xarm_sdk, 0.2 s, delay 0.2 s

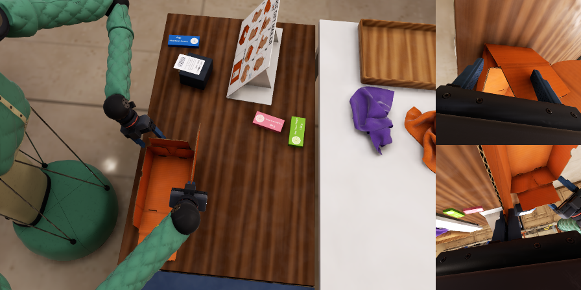R 748 -89 224, -5 71 -70, -100 0 7, 2. L 567 109 104, 51 -17 -84, 86 12 49, 86. Base. Camera 876 -509 1480, -4 42 -91, 99 11 0
right.set_servo_cartesian([747.9, -89.5, 224.1, 174.0, 44.9, -94.2])
right.set_gripper_position(19)
left.set_servo_cartesian([567.2, 109.0, 103.9, 149.6, 12.1, 91.2])
left.set_gripper_position(665)
base.move(0.0, 0.0, 0.0)

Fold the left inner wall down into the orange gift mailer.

right.set_servo_cartesian([722.3, -89.3, 228.3, 174.1, 44.8, -94.3])
right.set_gripper_position(0)
left.set_servo_cartesian([594.7, 107.6, 103.6, 149.0, 12.1, 95.2])
